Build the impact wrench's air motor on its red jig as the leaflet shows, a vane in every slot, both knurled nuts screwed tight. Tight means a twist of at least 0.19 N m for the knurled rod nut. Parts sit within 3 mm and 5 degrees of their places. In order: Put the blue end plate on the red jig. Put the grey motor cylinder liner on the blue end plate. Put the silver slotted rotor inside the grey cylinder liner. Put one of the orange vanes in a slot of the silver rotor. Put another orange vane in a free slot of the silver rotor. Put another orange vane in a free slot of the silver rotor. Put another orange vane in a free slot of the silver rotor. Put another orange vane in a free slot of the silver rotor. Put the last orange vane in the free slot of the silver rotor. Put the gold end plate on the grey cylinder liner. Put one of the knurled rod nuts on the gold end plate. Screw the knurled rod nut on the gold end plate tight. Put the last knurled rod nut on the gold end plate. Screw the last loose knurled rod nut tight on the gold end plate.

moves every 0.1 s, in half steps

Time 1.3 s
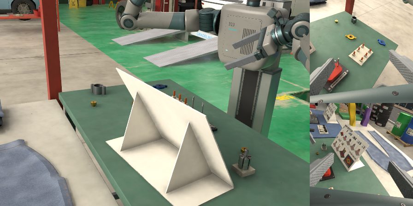C522 R501518615491535407401490506128e469563708 L573569542432552551535463586128e675598510

R502498502 L502498502
hold
R502502500500500502500
R504508497503498504500e501502506
R505516493505496505500e503496510
R505522489509496505500e503492518
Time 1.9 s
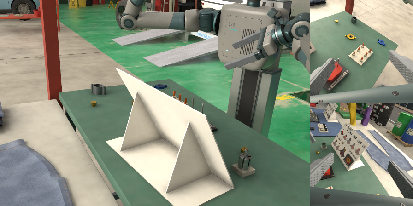C522 R502520614491536407401488505128e469563709 L573569542432552551535463586128e675598510

R504530485511494507500e503492522
R504538483511494508500e505492521
R504550483514492510500e507494531
R504558483516490512500e507492537
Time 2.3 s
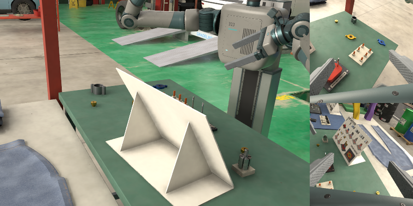C522 R502526611493542410401483500128e470561713 L573569542432552551535463586128e675598510

R502568484518490512500e510486541
R500576486520488511500e510488543
R498586488521488509500e511488547
R497594492521486507500e515486550
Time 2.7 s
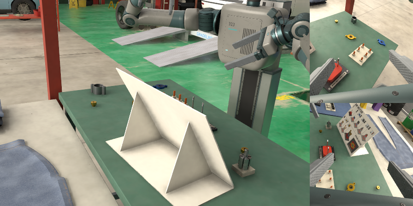C522 R502539608495552415403477491128e472559720 L573569542432552551535463586128e675598510

R494602499521488507500e516488556
R493606507521488505500e518488558
R492612515519488503500e523492559
R493616521518488499500e525494561
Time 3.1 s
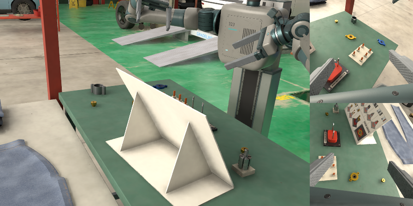C522 R500557608499562421405476481128e475557730 L573569542432552551535463586128e675598510

R492620527518488497500e527496563 Le500500500
R493620533516488496500e529496563 Le500500498
R496618541513490494500e531500560
R499614547511492492500e533498562 Le498500498
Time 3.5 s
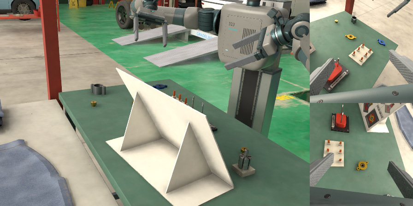C522 R499577613506569428406479473128e480556742 L573570542432553551535463586128e675598510

R503612552511494490500e535500560
R506606554508496489500e535502558
R508600555507496489500e536506553
R510596555505498489500e536506551
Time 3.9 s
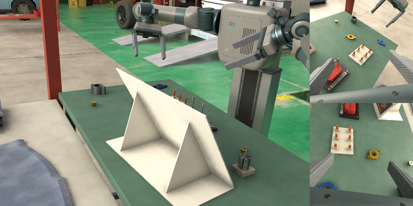C522 R499596622513572432406487469128e487556752 L573569542432552551535463586128e675598510

R512588555503498490500
R516580552502500488500
R517572550500502488500e534504542
R519564546501502490500e531508536 Le494504499
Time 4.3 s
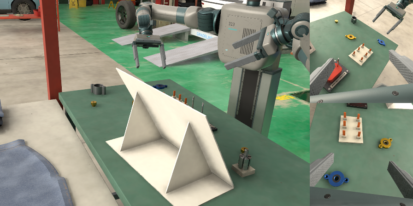C522 R501611631518572432405494468128e493557761 L573569542432553551535463586128e675598510

R518556542499504492500e529510532
R517546536499502492500e526510529 Le496502501
R517542534499502492500e526508525
R514532526499502494500e521506517
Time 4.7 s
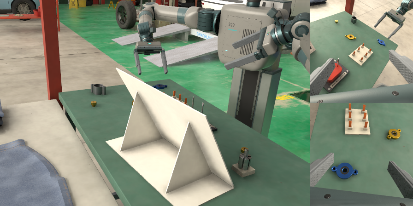C522 R504620637520570432405498470128e498558767 L573569542432552551535463586128e674598510

R511524519e514506510
R508516513500502498500
R507508507
hold
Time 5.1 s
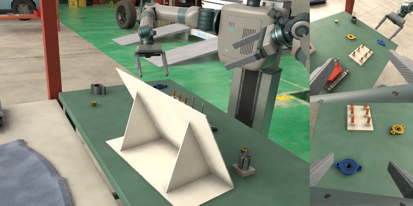C522 R505623640521569431404500471128e501559769 L573569542432553551535463586128e675598510

hold
R502498502
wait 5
R504496501
hold
hold
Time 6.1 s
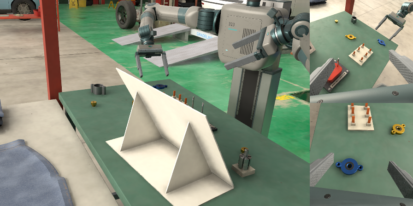C522 R505623640521569431404500471128e501559769 L573569542432553551535463586128e675598510

hold
R514510498500500500470
R526522496
R538538497498500498500
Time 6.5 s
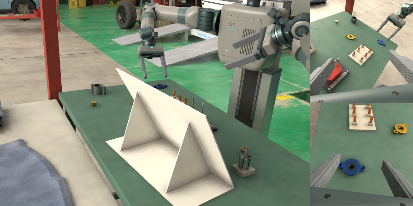C522 R508626639521569431404500471098e500559769 L573569542432553551535463586128e675598510

R540544496496500499500
R536546497496500499500
R526542498496500499500
R516536500
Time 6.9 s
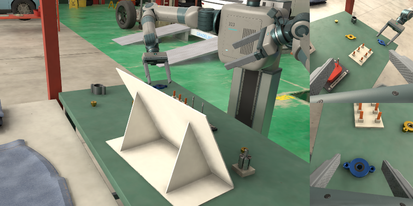C522 R513633639522567429404500471098e499560767 L573569542432553551535463586128e675598510

R506530501
R504518501
hold
R502502500
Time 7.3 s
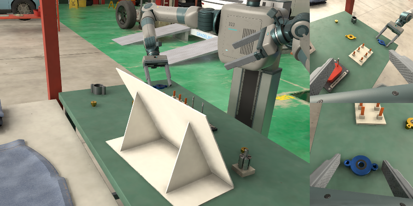C522 R514637639522567429404500471098e498560766 L573569542432553551535463586128e675598510

hold
hold
hold
R502498502500500500466 L502498502500500500460
L502498502500500500460
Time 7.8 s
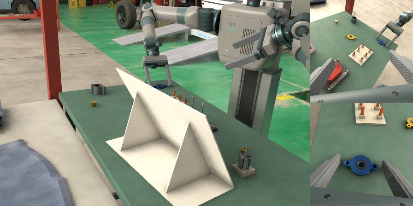C522 R513637639522567429404500471098e497560765 L573569542432553551535463586114e675598510

L502498500500500500460
L502500500500500500460
L502500500500500500470
hold
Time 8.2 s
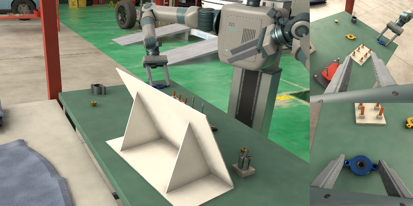C522 R514637639522567429404501471079e497560766 L573569542432553551535463586045e675598510

R495488491 L502504486498494500500
R484468474 L500512460494484501500
R472448443500504500500 L497524424490472499500
R465436414500506502500 L495536394486460498500
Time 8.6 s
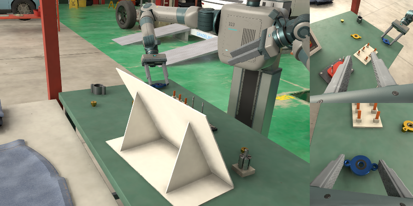C522 R512634637522567429404501471079e495560763 L573571539429553546531464588045e678598511

R466436388498510502500 L494546374483454496500
R474438374498514502500 L497550365481452497500
R485442369498518500500e419490372 L499552363483452496500
R495444367498522500500 L501552363483452494500
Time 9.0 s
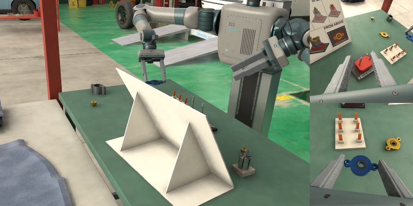C522 R506623615516568428402500478079e482560746 L571580515421558519503474596045e686598512

R503448366498526500500 L501554365483450492500
R513450365498532500500 L501554365482450490500e505508505
R521454366500536500500 L501556368484450490500
R532456368498542500500 L501560368486452490500
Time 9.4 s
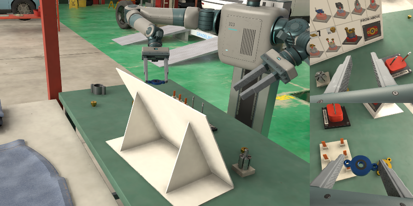C522 R507615592504568427400500495079e471559719 L571589492423563491475483595045e689599514

R538460371498546500500e471508284 L504564370486452488500
R547462374498552500500e492506259 L504566374486450488500
R551464378498556502500e512500246 L506568384488452488500
R558468385500560502500e537498238 L505570396488454488500
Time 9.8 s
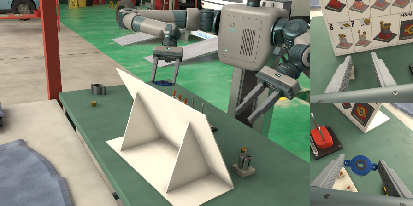C522 R514609570484568428403501523079e468559681 L572601470434567466449492585045e685602514

R561472392498562502500e566496242 L507568418490460487500
R567478402500564500500e592496253 L507560447492466489500
R572480407500564502500e611488270 L504548473495476493500
R578484410500566502500e637454282 L503528490
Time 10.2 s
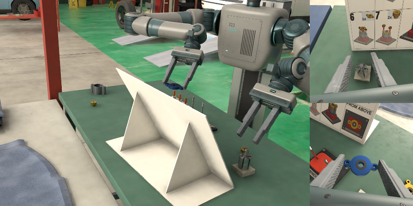C522 R523605554462567437415501552079e481558639 L573611459445569452433499574045e680605514

R585490413500566502500e656424302 L502510498498494498500
R589498419500562502500e667408329
R585504431500554500500e662418364
R566518452498542500500e632444404
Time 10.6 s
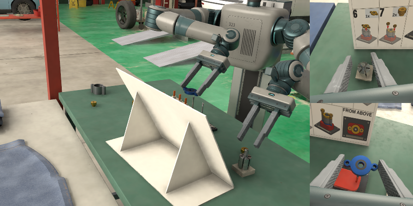C522 R540604537439567458443499582079e509545608 L573614457448569449430500571045e680606515

R543524474498528500500e589468443
R521520489e548486471
hold
hold
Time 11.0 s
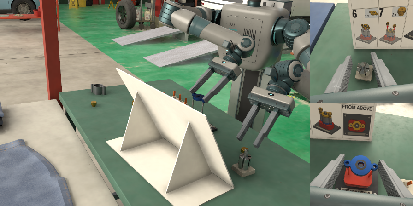C522 R545608533434567466454500589079e521540600 L573613457448569449430500572045e679606515

hold
hold
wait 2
R497498505 L501496506
L501494506
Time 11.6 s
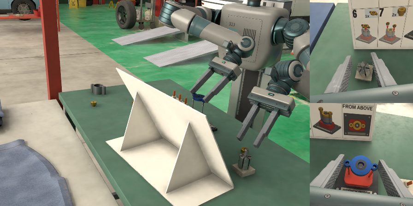C522 R545608533434567465454500589079e521540600 L573613458448569449430500572045e680606515

hold
hold
hold
R499498504500502500500e504492499
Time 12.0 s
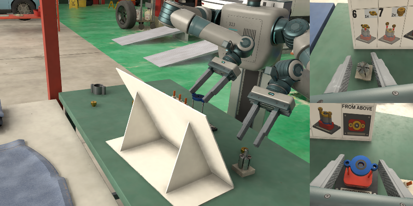C522 R545608533434567465454500589079e520540600 L573613458448569449430500572045e680606515

Re506486499
R498502502e508482499
R500506502e510488497
R500514502e508494497
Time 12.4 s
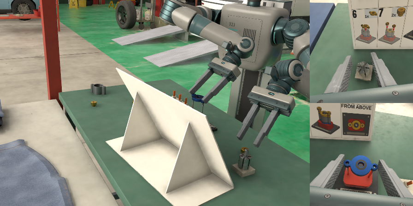C522 R545609533434567466454500589079e521538600 L573613458448569449430500572045e680606515

R501520504
R501528504500500498500
R501534504
R500542502
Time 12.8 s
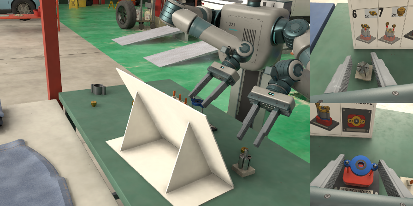C522 R545614533434567466454500589079e522539600 L573613458448569449430500572045e680606515

R500548502
R501552504
R501554504
R501546504
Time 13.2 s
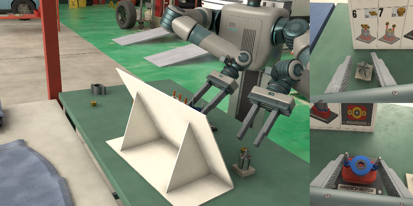C522 R545623533434567466454500589079e522545598 L573613458448569449430500572045e680606515

R500534502
R500520502
hold
hold
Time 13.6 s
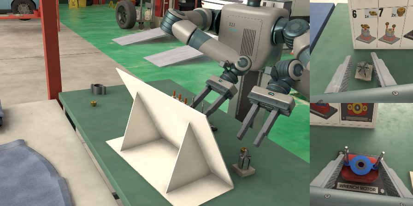C522 R545627533434567466454500589079e523549598 L573613458448569449430500572045e680606515

hold
hold
R501498504500500500514
R501498504500500500512
hold
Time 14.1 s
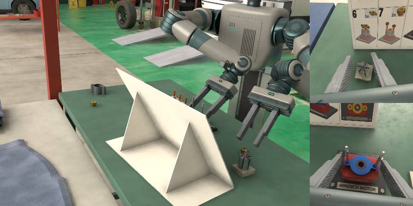C522 R545627533434567466454500589091e523549598 L573613458448569449430500572045e680606515

hold
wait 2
R498470502
R498438502
R493402507500504500500e492436513
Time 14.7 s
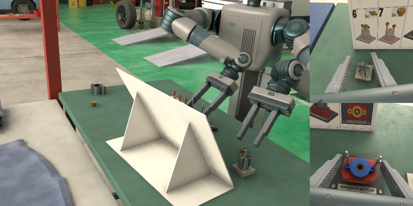C522 R545623533434567466454500589091e522546598 L573613458448569449430500572045e680606515

R484384514500510498500e491418520
R464380529502514498500e484394533
R446390544502514498500e472392546
R422410560502514498500e464390560
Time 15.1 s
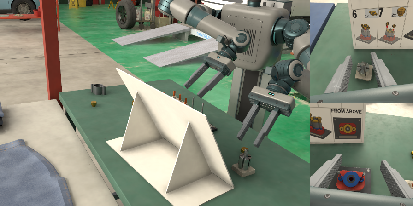C522 R538602538433568471461500592091e520530603 L573613458448569449430500572045e680606515

R407432570502514498500e449412570
R396452577502516498500e436440576
R393470582502516498500e424468579
R391484582502516498500
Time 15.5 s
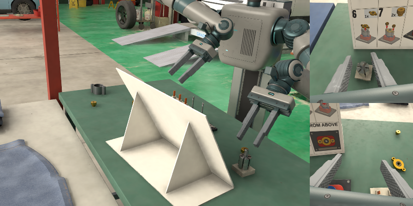C522 R521594550432569477469500595091e509517616 L573613458448569449430500572045e680606515

R389492583502516498500
R389502585502516498500
R389508585502516498500e426506587
R389514585500514498500e432510589
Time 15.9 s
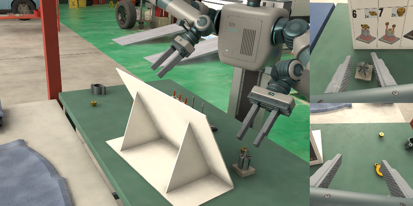C522 R502595564431571484477500597091e495517631 L573613458448569449430500572045e680606515

R391518582500514498500e438512588
R391522582502516498500
R393524582502516498500
R393528582502516498500
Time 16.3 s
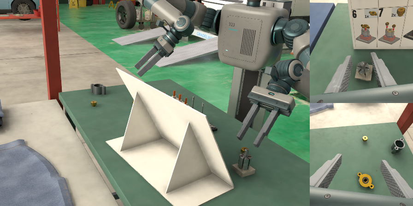C522 R485598575431571489485500599091e485519647 L573613458448569449430500572045e680606515

R393532582500514498500e452528590
R393534582500514498500e452540592
R394536582500514498500
R394540580500514498500
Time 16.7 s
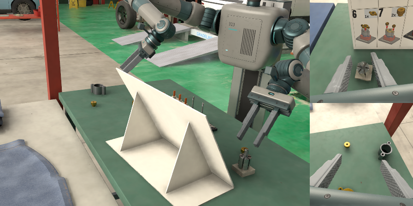C522 R465605590432573496494500600091e476525663 L573613458448569449430500572045e680606515

R394544580500516498500
R396546577500516498500
R400548577500514498500e480536574
R406550574500514498500e485534563
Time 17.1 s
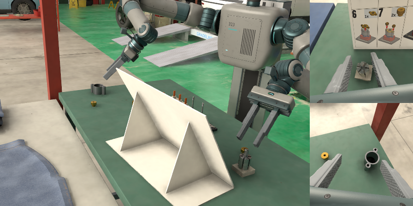C522 R447613603433574502503500600091e471533677 L573613458448569449430500572045e680606515

R415552567500512498500e488534554
R435548552500512498500e490536532
R456544535e494528515 L500498502
R478528517500504500500e496520503
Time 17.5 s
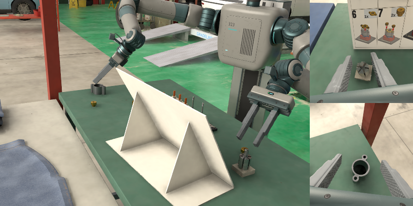C522 R437621611434575506509500600091e469538685 L573613458448569449430500572045e680606515

Re499508494
hold
hold
hold
hold
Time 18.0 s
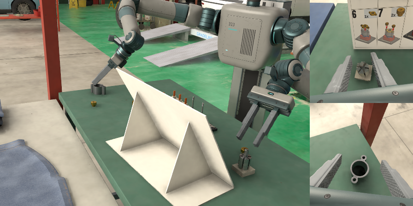C522 R436623612434575506509500600091e469538685 L573613458448569449430500572045e680606515

hold
R502498502
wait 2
R502520502500502500475
R502538500
R502550500
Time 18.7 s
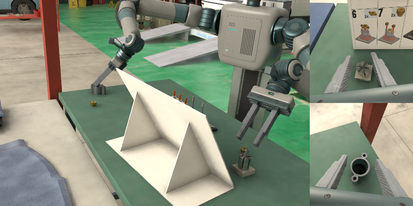C522 R436627612434575507510500599066e469540684 L573613458448569449430500572045e680606515

R500542500
R502526502
hold
hold
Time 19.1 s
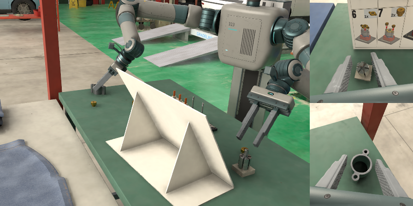C522 R436631612434575507510500599066e469543683 L573613458448569449430500572045e680606515

hold
hold
R500500502498500500468
hold
hold
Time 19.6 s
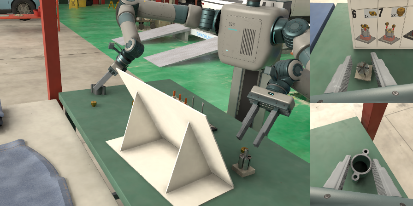C522 R436631612434575507510500599048e469544683 L573613458448569449430500572045e680606515

hold
R507490495500492500500
R520474483500480500500
R541458464500466500500e503476508
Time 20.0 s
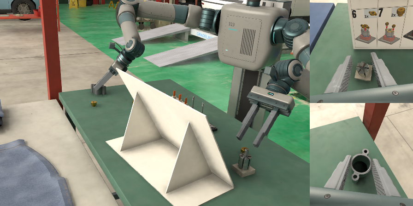C522 R437630611434575504506500600049e469543684 L573613458448569449430500572045e680606515

R567448446500452500500e505464507
R585446431500444502500e505466503
R596450424500438500500e506466499
R598454421500438500500e505472495
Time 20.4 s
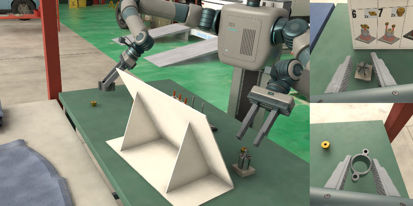C522 R449622600435575484476500597049e469537685 L573613458448569449430500572045e680606515

R600456421500436500500e507472491
R602458421500436500500e507476489
R604458421498436500500e508476485
R604460421498438500500e506476485
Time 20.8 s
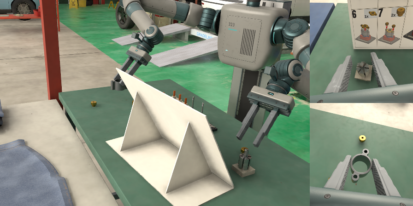C522 R466615586445575462442500582049e471532684 L573613458448569449430500572045e680606515

R606462422498436500500e509476479
R606462424500436500500e509472479
R608462424500436500500e510474472
R608464424500436498500e512474468
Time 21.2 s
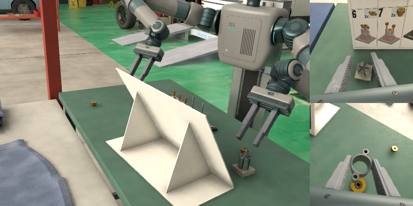C522 R484610573463575445416499555049e472528680 L573613458448569449430500572045e680606515

R611464426500436498500e513472464
R609466426498436498500e516468459
R609466428498438500500e519466451
R611468428498438500500e524462442
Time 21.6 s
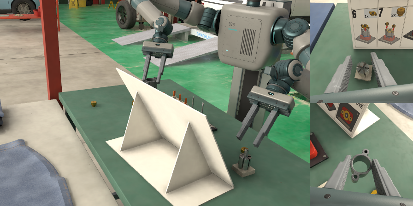C522 R500605562483575436403500525049e475522674 L573613458448569449430500572045e680606515

R611470430498438500500e531458433
R611472430500436498500
R609472432500436498500
R607474430498438500500e533484421
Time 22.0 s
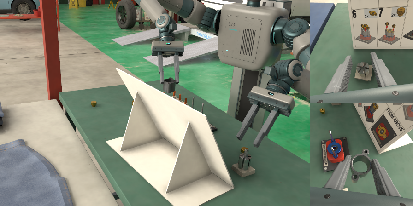C522 R521601548511575435401500483049e481514662 L573613458448569449430500571045e680606515

R606478432496440501500e512536426
R602486437498442500500
R595494444498444498500
R584504454498448498500
